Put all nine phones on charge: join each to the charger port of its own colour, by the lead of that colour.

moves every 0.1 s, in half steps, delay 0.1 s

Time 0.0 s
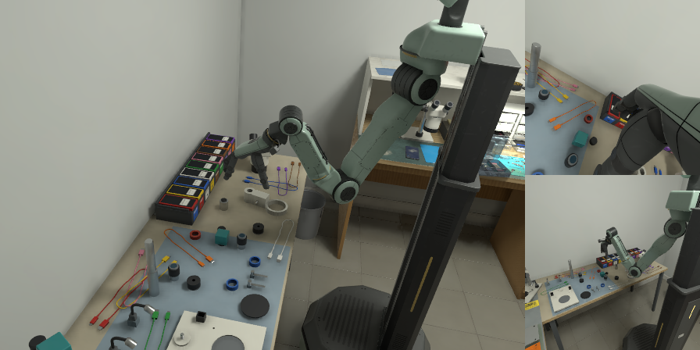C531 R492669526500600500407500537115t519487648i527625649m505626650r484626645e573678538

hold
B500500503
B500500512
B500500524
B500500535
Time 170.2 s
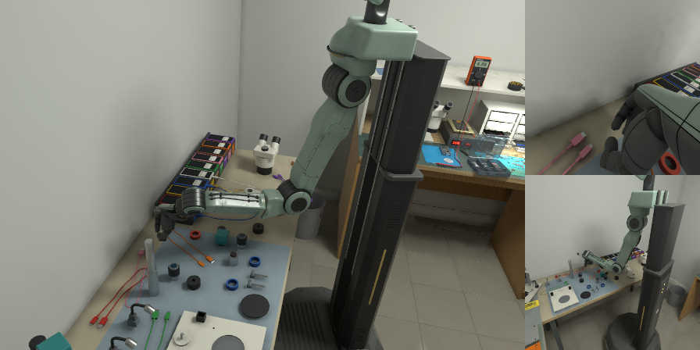C531 R415728521467593486462500592005t522539629i524574631m508552590r487548580e530685529

hold
hold
hold
hold
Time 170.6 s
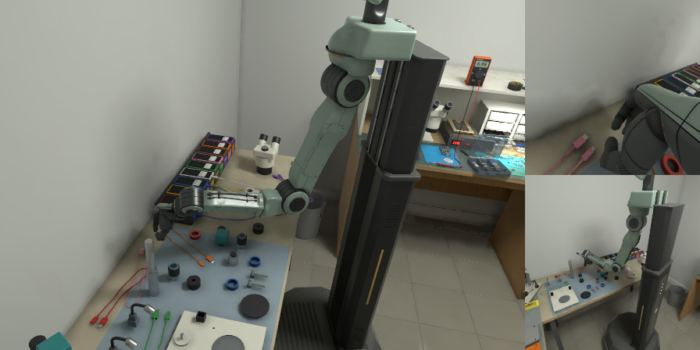C531 R416727521467593486462500592005t522539629i524574631m508552590r487548580e531685529

hold
hold
R500496498
R496484489
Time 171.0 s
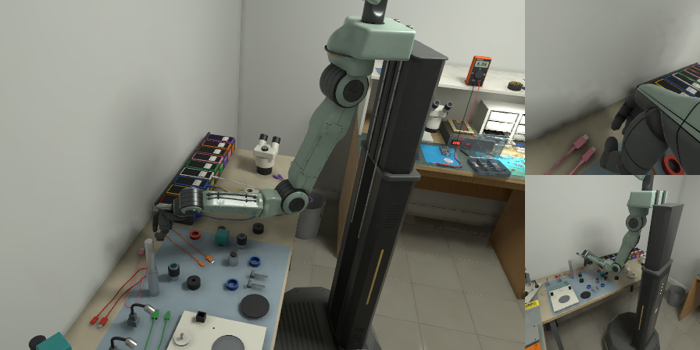C531 R415727521467593486462500592005t522539629i524574631m508552590r487548580e530685529

R493466476
R490442461
R489426448
R487418442
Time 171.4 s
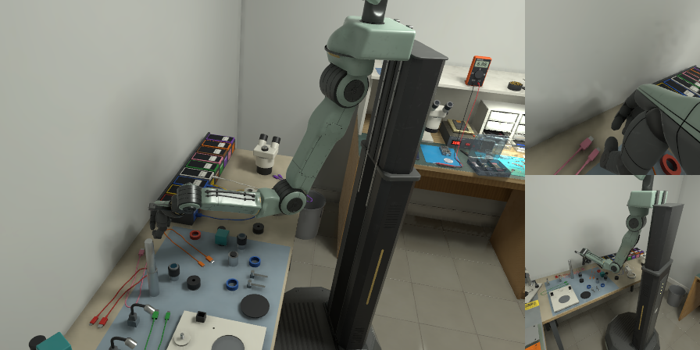C531 R414718514467593486462500592005t522539629i524574631m508552590r487548580e526683525

R485418439500498500500
R481428430500492500500
R479442419498486500500
R478464409498478502500
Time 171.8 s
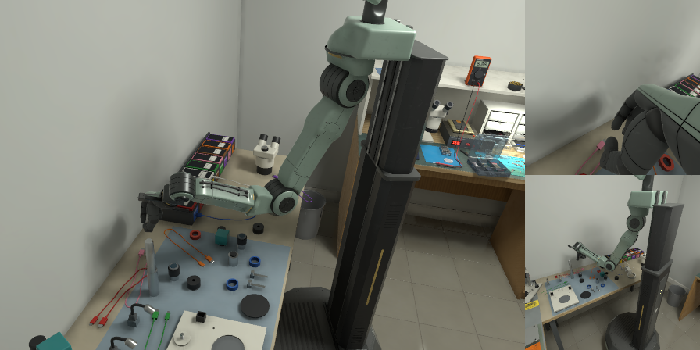C531 R410701499467593485458500591005t522539629i524574631m508552590r487548580e517678517

R475484402497470503500
R473496402495468505500
R473500402495468505500
R476500400495466505500
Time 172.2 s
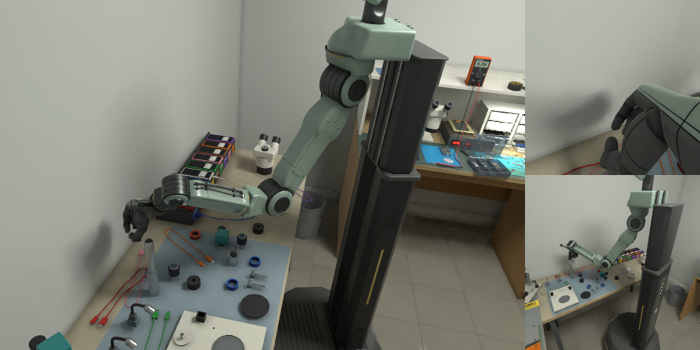C531 R404697478469592476440501580005t522539629i524574631m508552590r487548580e513674510

R474502400495466505500
R476508400495466505500
R474518406495468505500
R480548426495474505500
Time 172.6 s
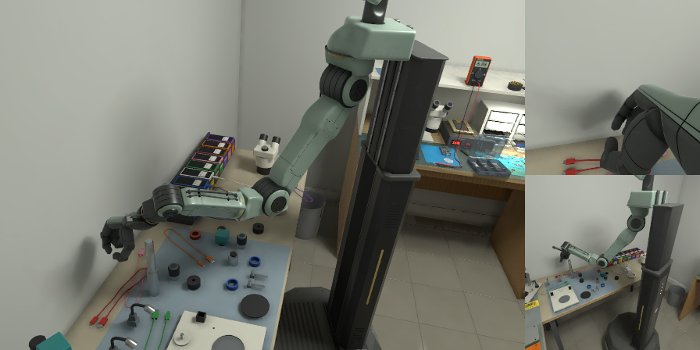C531 R399699455474590466422500562005t522539629i524574631m508552590r487548580e509669504

R487578450495482503500
R493598478
R497604495498498502500
R502604502
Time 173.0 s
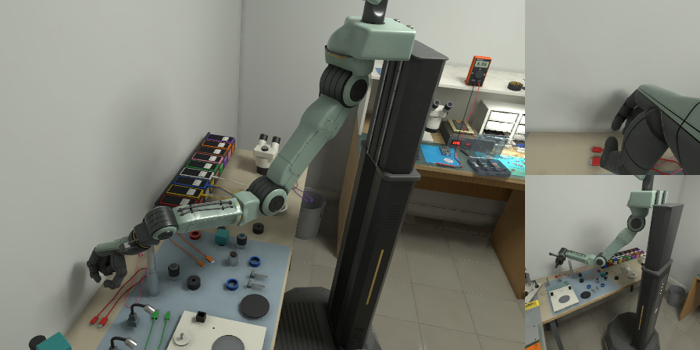C531 R396716445477590462415501553005t522539629i524574631m508552590r487548580e508668503

R501596504500500502500
R501574504
R501550504
R501526504
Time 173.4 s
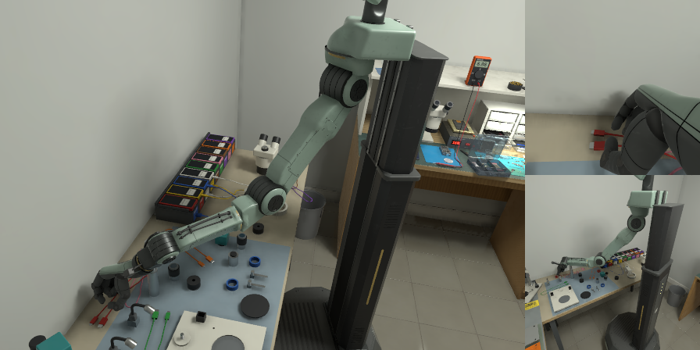C531 R397734445476589462415500553005t522539629i524574631m508552590r487548580e507667502

hold
hold
hold
R496514501500498500500
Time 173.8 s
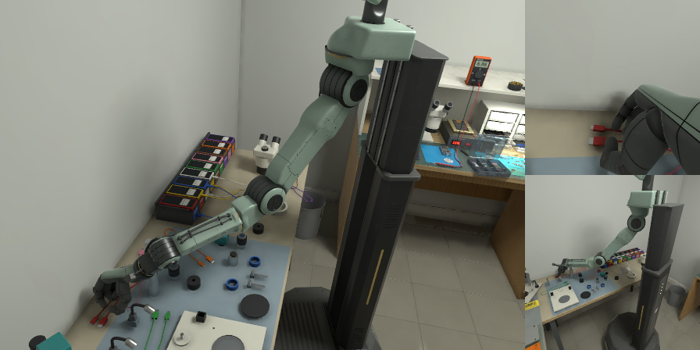C531 R397736445476589462415500553005t522539629i524574631m508552590r487548580e507667502

R492528500500496500500
R494530501500496500500
R498528502
R500524500
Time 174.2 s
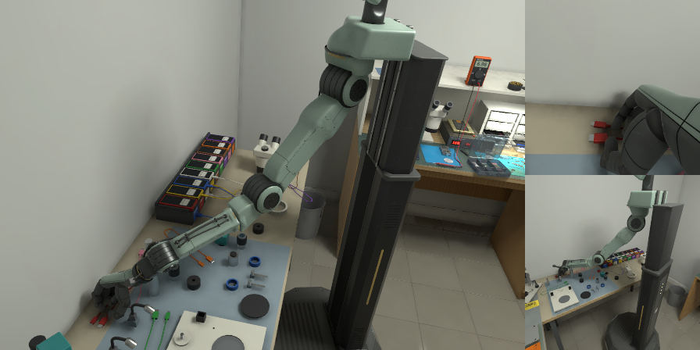C531 R396742446477589461414500551005t522539629i524574631m508552590r487548580e504664501

R500518500
hold
R500504500
hold
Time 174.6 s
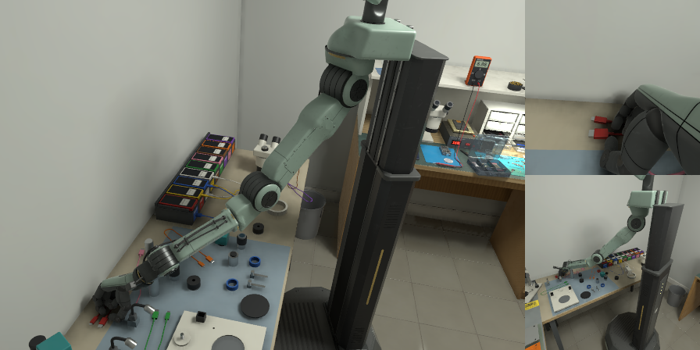C531 R395744445477589461414500551005t522539628i524574631m508552590r487548580e502662500

hold
Ri500498500
Rt500503500i501495500
hold
Rt500504500i501495500
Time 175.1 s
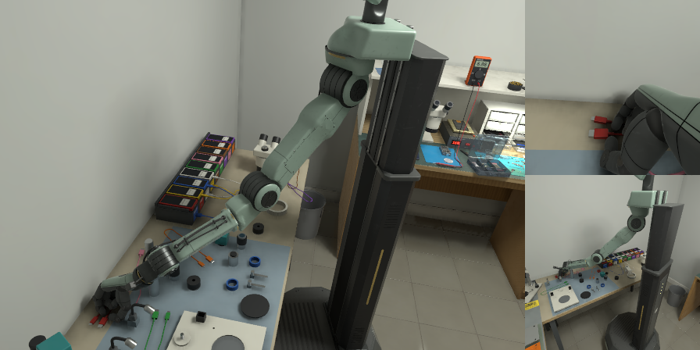C531 R395744445477589461414500551003t523540628i524571631m508552590r487548580e502662500

Ri500495500
Rt499503500i500495500
Rt499503500i500495500
Rt500499500i501495499
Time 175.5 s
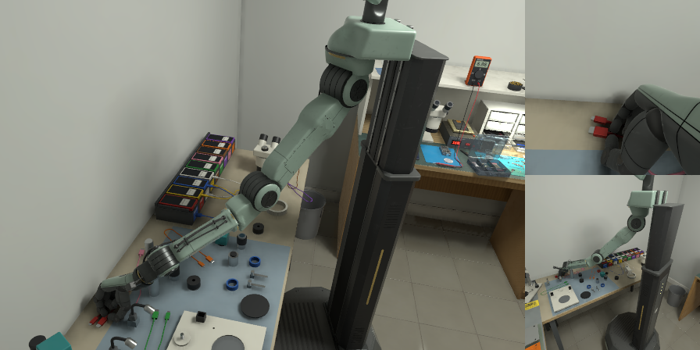C531 R395744445477589461414500551000t523543628i525566631m508552590r487548580e502662500

Ri501495499
R502502500i501495499
Rt499502500i500499499m500500499r500500499
Rt499505499i500497498m500500497r500501497
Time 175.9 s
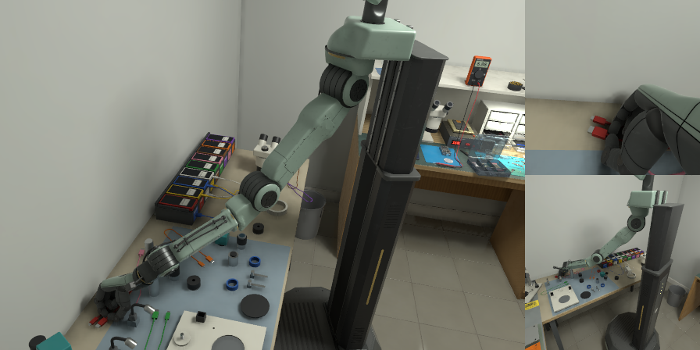C531 R395744445477589461414500551000t523542628i526561631m508552590r487548580e502662500

Rt500506499m500499496r500500496
Rm500500496r500500496
Rt500506498i501496497m500500496r500500497
Ri501495497m500500496r500500497
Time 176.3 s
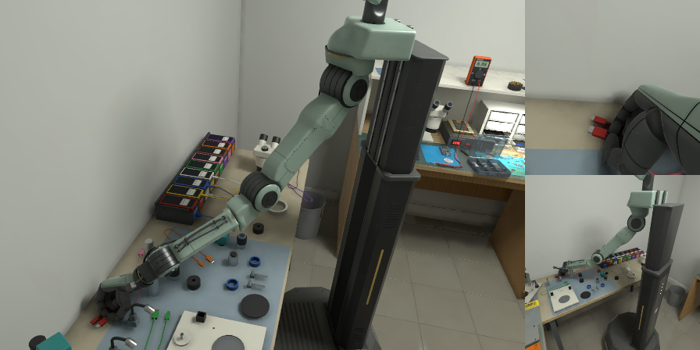C531 R396744445477589461414500551000t523544628i525562631m508552585r487548575e503662500

Rt500507498i501494497m500500496r500500497
R500500502m500500496r500501497
R500486502m500500496r500501497
R498468502
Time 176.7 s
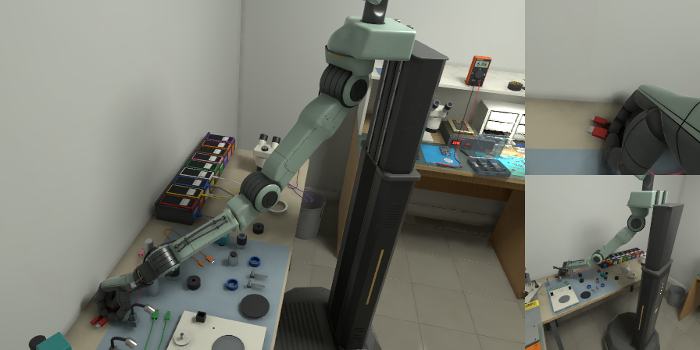C531 R396744445477589461414500551000t522545629i525562631m508552580r487549571e503663501

R498448500t500505498i501495497m500501497r500501497
R500434500t500503498i501496497m500502499r500502498
R500430500m500501501r500501500
R498430498t500504498i501495497
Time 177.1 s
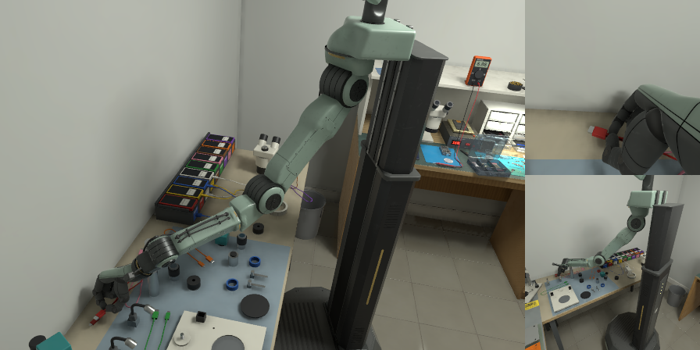C531 R396732446477589461414500551000t522545629i525562631m508553577r487551568e507667503

R500432500t501505498
R500432500t501506497i501494496m500500499r500500499
R500432500m500501498
R500430500t501507497i502493496r500501498
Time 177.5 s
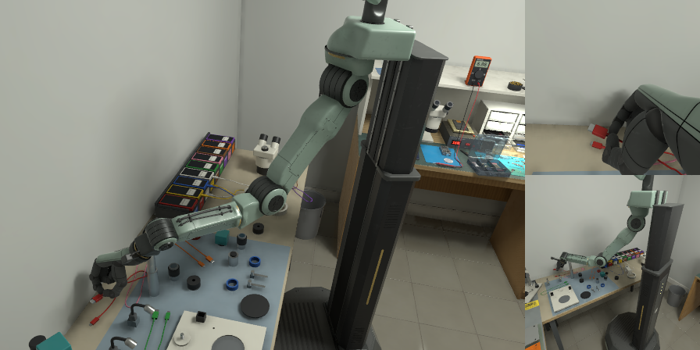C531 R396717446477589461414500551000t522545629i525562631m508553578r487551569e508668504

R501432506498498502500
R503434515495498503500i501493496m500500499
R507438524493498503500
R509440531491498504500
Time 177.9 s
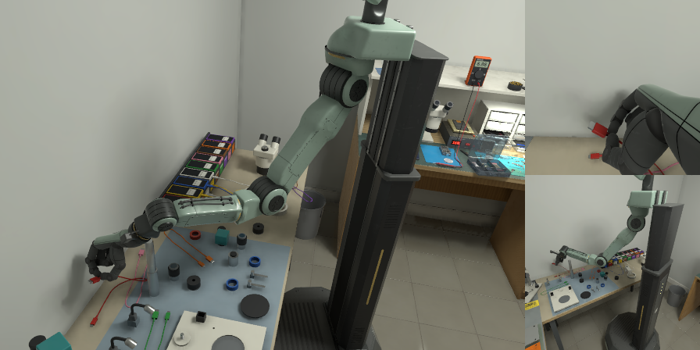C531 R396701448476588459414500550000t522545629i525562631m508554576r487552567e509670506

R510442537491500504500
R510444537491500504500
R510444537490498506500
R510442537490498506500
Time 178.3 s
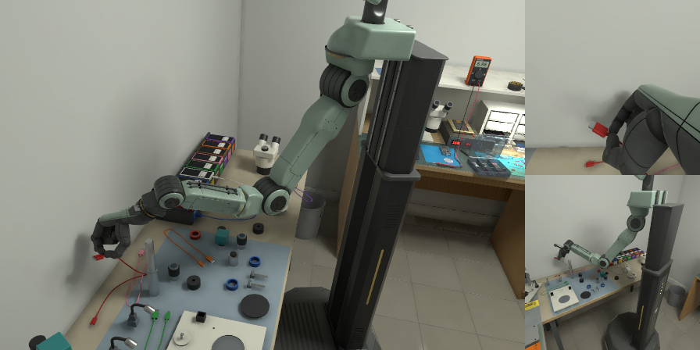C531 R398688455473584452413500550000t522545629i525562631m508554576r487552567e512674512

R510444537489498504500
R510444537489498504500
R510444537491498504500
R510444537490498506500
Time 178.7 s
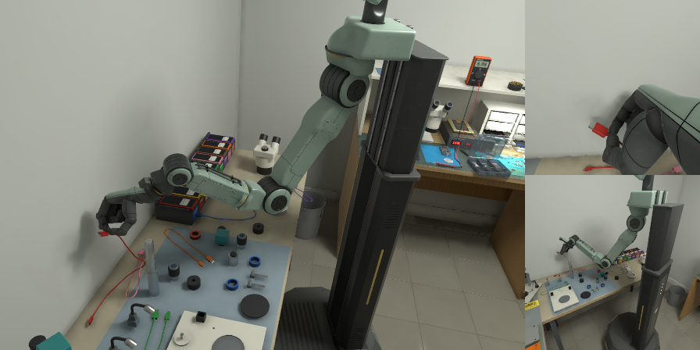C531 R401675463471579446413501548000t522545629i525562631m508554576r487552567e513676516

R510444537490498506500
R510444537490498506500t501506497i501494496
R510444537489498504500t501505497
R510444537489498504500t501505498i501495497
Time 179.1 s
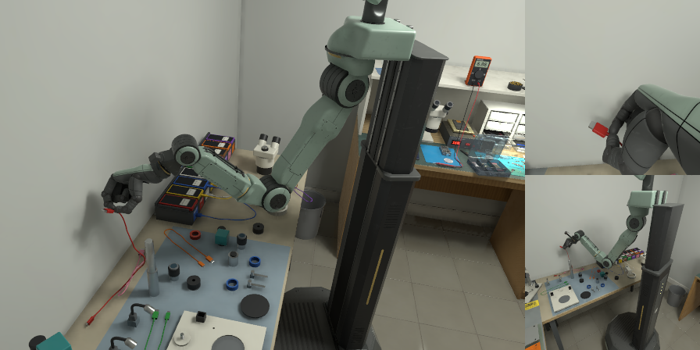C531 R403662471468573439412500547000t522545629i525562631m508554576r487552567e512676521

R510444537490498506500t501504498m500500501r500500501
R510442537490498506500t501503499i501496498m500499502r500499502
R510442537491498504500m500499503r500499503
R510444537491498504500m500499503
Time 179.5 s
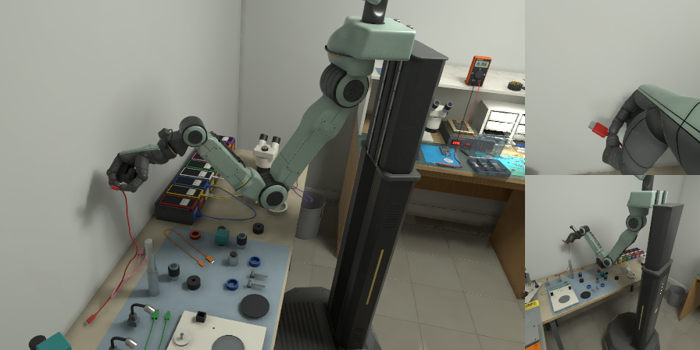C531 R405649480466566434411500546000t522545629i525562631m508553577r487551569e510676524

R510444537488498506500r500499502
R510444537488498506500
R510444537491500504500
R510444537491500504500
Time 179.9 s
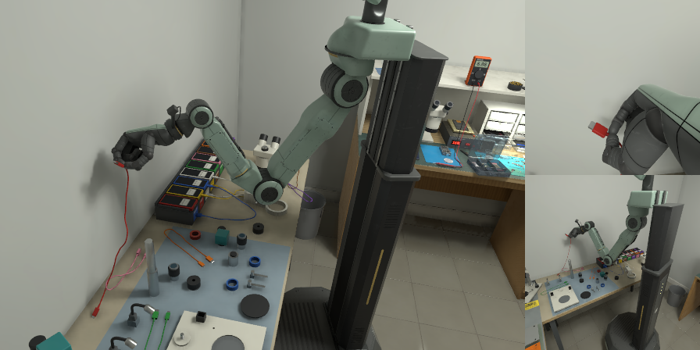C531 R407637488464559428411500545000t522545629i525562631m508553580r487550571e506674529

R508440535490498506500
R507440530491498504500
R508438527493498503500
R507436522495498503500
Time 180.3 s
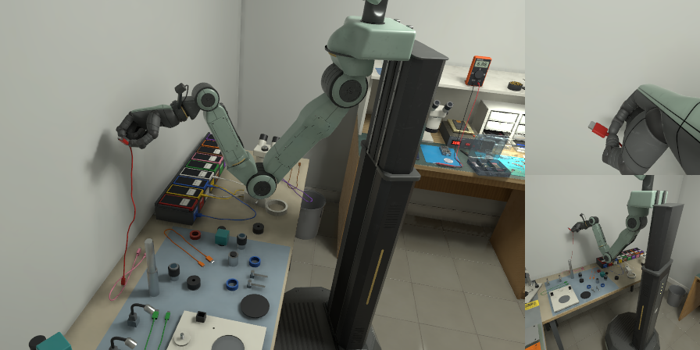C531 R409623495463553424410500544000t522545629i525562631m508553580r487550571e500670533

R504434517495498503500
R502432511
R503432507498500502500
R502434502
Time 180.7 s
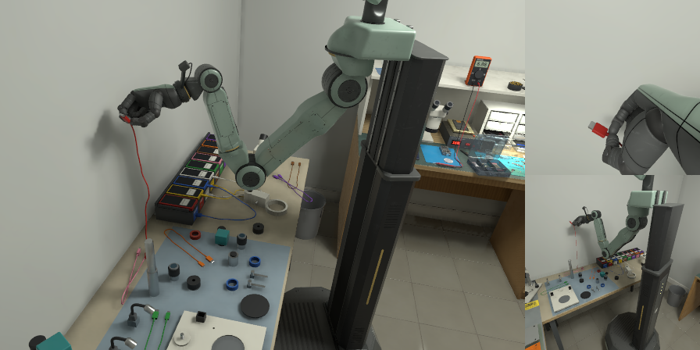C531 R410608498462550422410500544000t522545629i525562631m508553580r487550571e490662534

R500444500
R500458500
R500478500
hold
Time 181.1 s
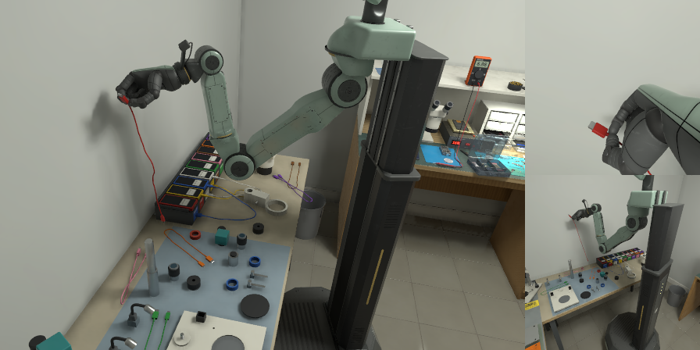C531 R410597498462550422410500544000t522545629i525562631m508553580r487550571e484655534

hold
hold
hold
hold
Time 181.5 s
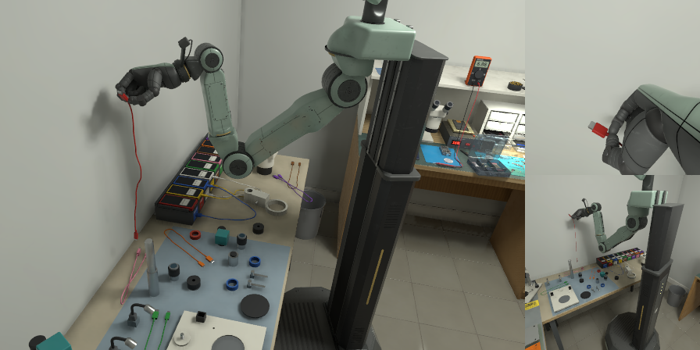C531 R410597498462550422410500544000t522545629i525562631m508553580r487550571e484655534

hold
hold
hold
hold
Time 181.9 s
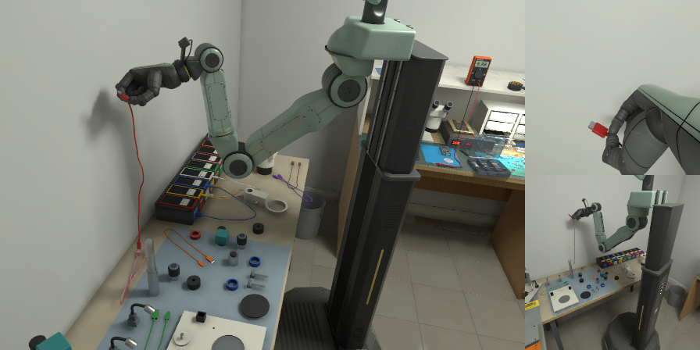C531 R410597498462550422410500544000t522545629i525562631m508553580r487550571e484655534

hold
hold
hold
hold
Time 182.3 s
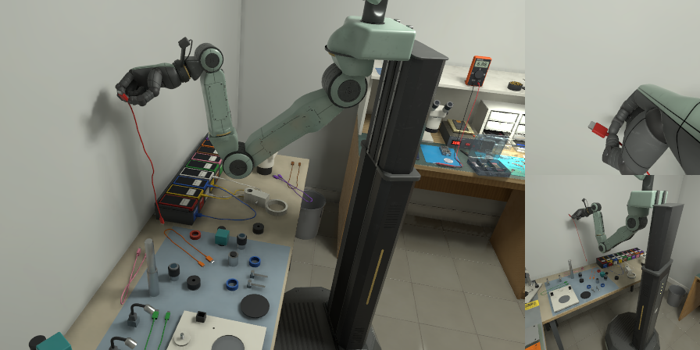C531 R410597498462550422410500544000t522545629i525562631m508553580r487550571e484655534

hold
hold
hold
hold
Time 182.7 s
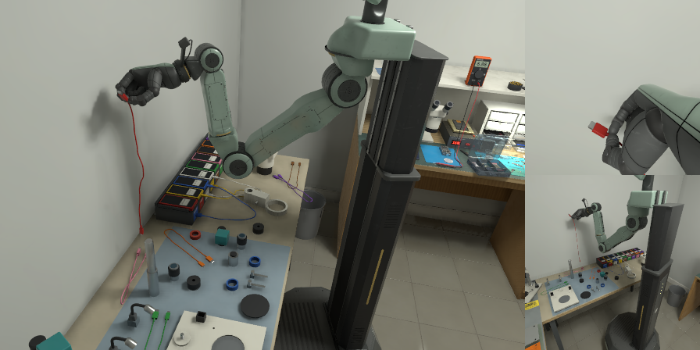C531 R410597498462550422410500544000t522545629i525562631m508553580r487550571e484655534

hold
hold
hold
hold
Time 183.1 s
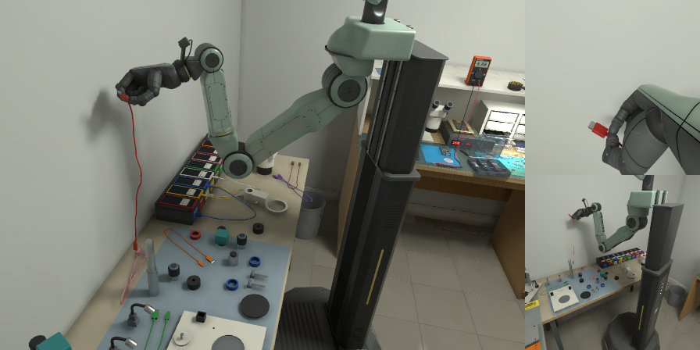C531 R410597498462550422410500544000t522545629i525562631m508553580r487550571e484655534

hold
hold
hold
hold
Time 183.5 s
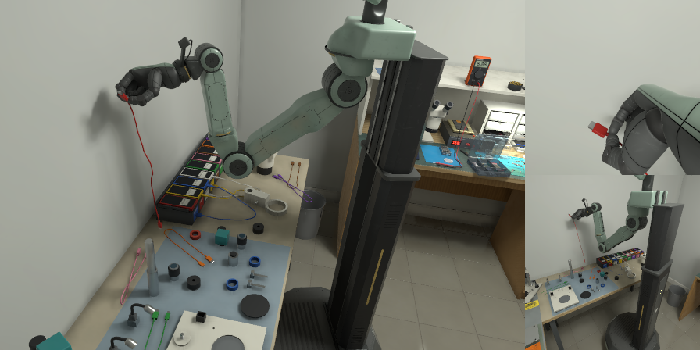C531 R410597498462550422410500544000t522545629i525562631m508553580r487550571e484655534

hold
hold
hold
hold
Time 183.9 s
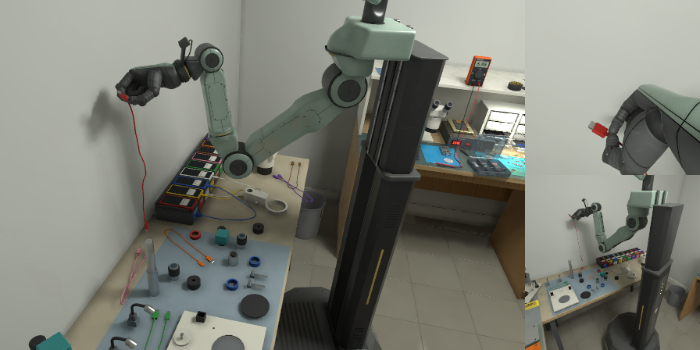C531 R410597498462550422410500544000t522545629i525562631m508553580r487550571e484655534

hold
hold
hold
hold
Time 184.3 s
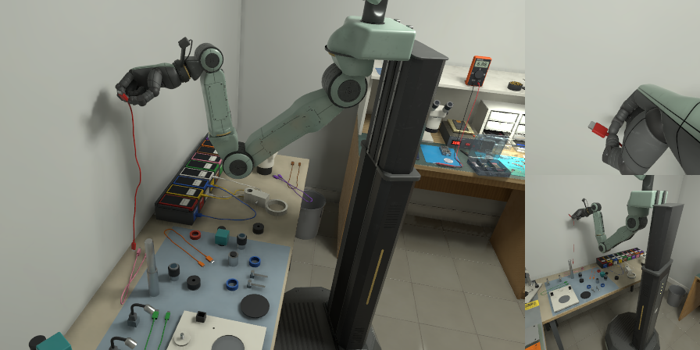C531 R410597498462550422410500544000t522545629i525562631m508553580r487550571e484655534

hold
hold
hold
hold
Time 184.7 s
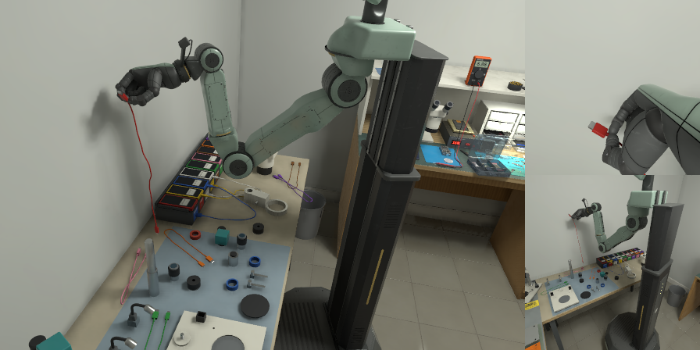C531 R410597498462550422410500544000t522545629i525562631m508553580r487550571e484655534

hold
hold
hold
hold
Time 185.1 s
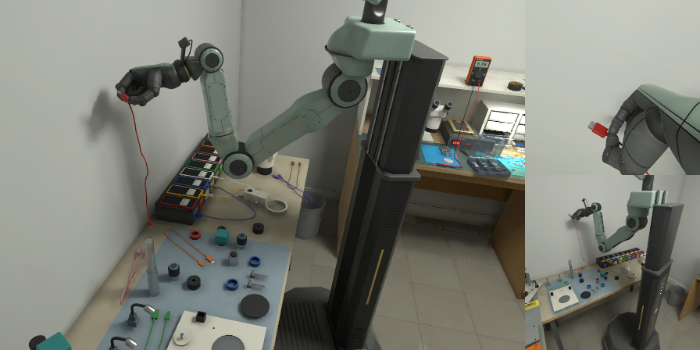C531 R410597498462550422410500544000t522545629i525562631m508553580r487550571e484655534

hold
hold
hold
hold
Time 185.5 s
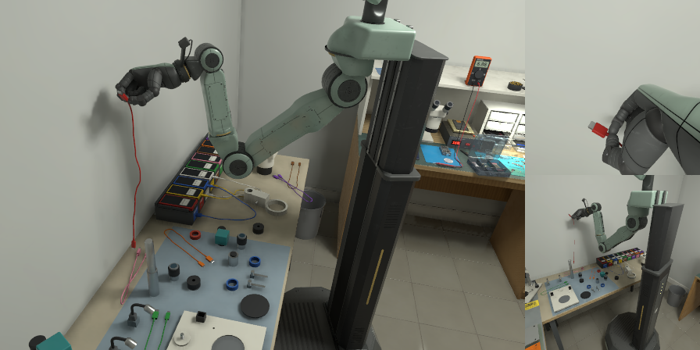C531 R410597498462550422410500544000t522545629i525562631m508553580r487550571e484655534

hold
hold
hold
hold
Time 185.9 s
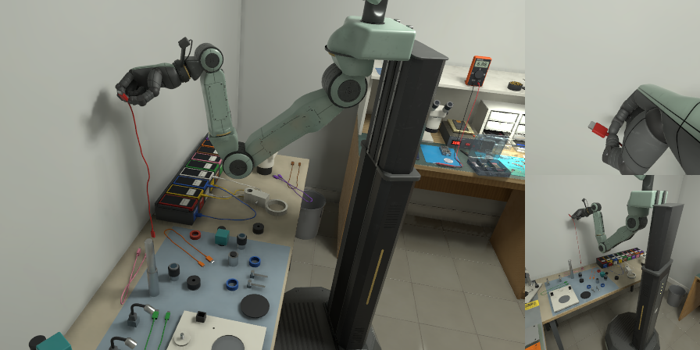C531 R410597498462550422410500544000t522545629i525562631m508553580r487550571e484655534

hold
hold
hold
hold
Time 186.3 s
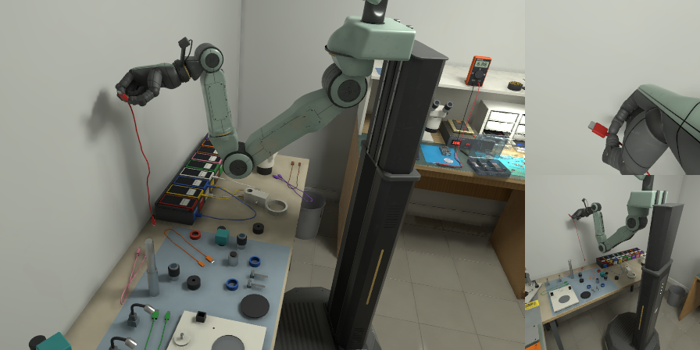C531 R410597498462550422410500544000t522545629i525562631m508553580r487550571e484655534

hold
hold
hold
hold
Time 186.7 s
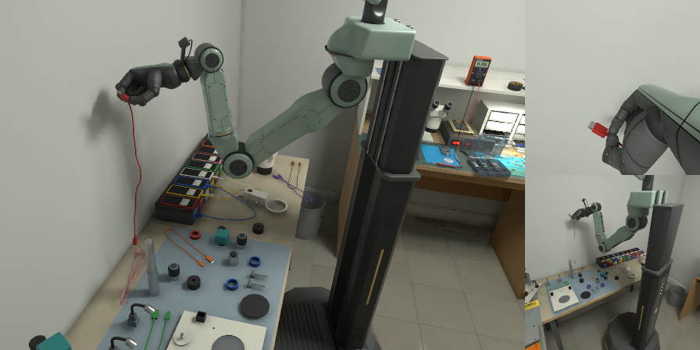C531 R410597498462550422410500544000t522545629i525562631m508553580r487550571e484655534

hold
hold
hold
hold
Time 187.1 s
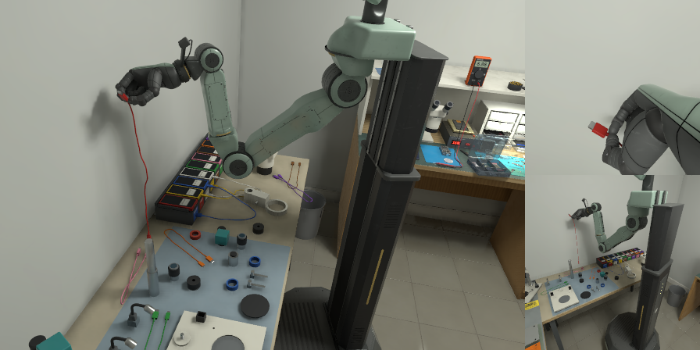C531 R410597498462550422410500544000t522545629i525562631m508553580r487550571e484655534

hold
hold
hold
hold
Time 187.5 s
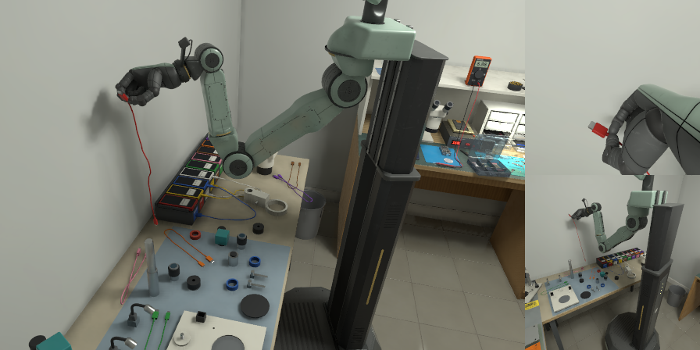C531 R410597498462550422410500544000t522545629i525562631m508553580r487550571e484655534

hold
hold
hold
hold
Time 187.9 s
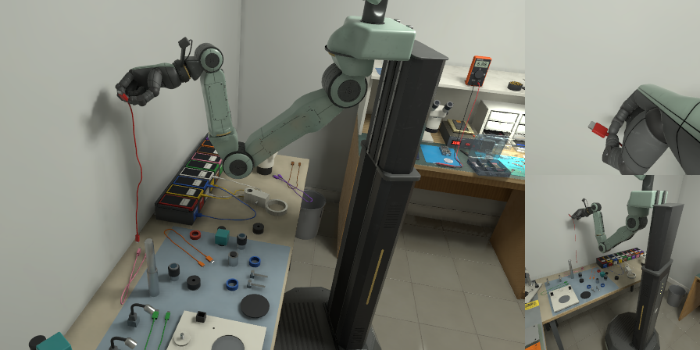C531 R410597498462550422410500544000t522545629i525562631m508553580r487550571e484655534

hold
hold
hold
hold
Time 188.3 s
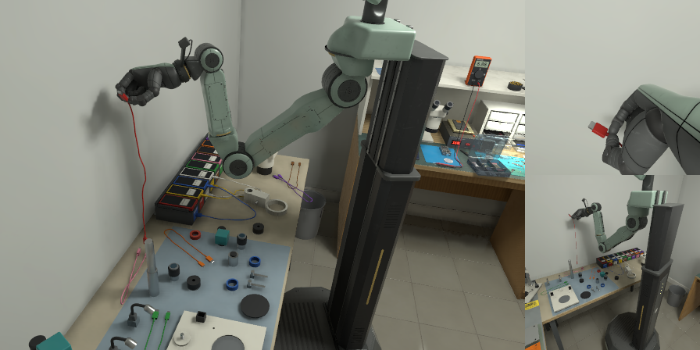C531 R410597498462550422410500544000t522545629i525562631m508553580r487550571e484655534

hold
hold
hold
hold
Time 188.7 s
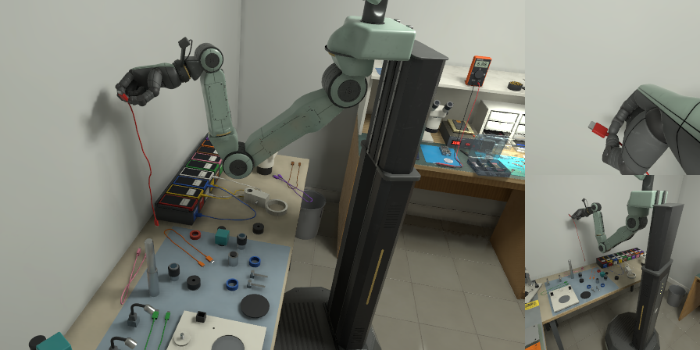C531 R410597498462550422410500544000t522545629i525562631m508553580r487550571e484655534

hold
hold
hold
hold
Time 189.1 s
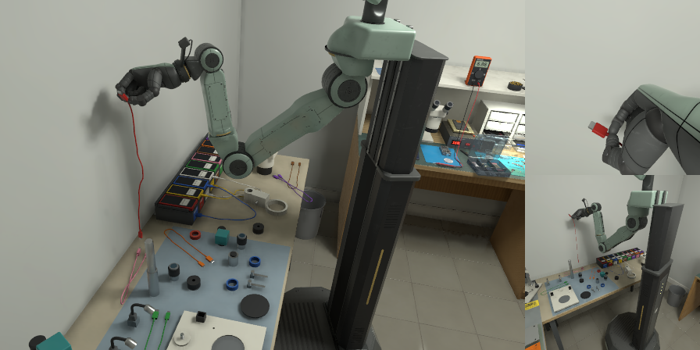C531 R410597498462550422410500544000t522545629i525562631m508553580r487550571e484655534

hold
hold
hold
hold
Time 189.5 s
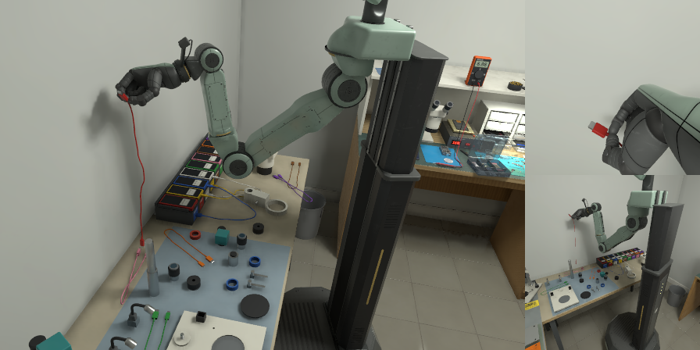C531 R410597498462550422410500544000t522545629i525562631m508553580r487550571e484655534

hold
hold
hold
hold
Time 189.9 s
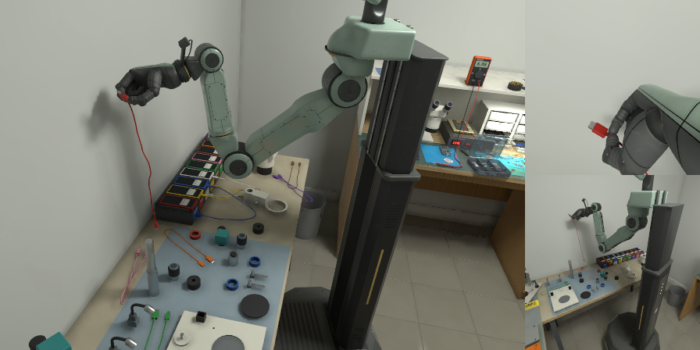C531 R410597498462550422410500544000t522545629i525562631m508553580r487550571e484655534

hold
hold
hold
hold
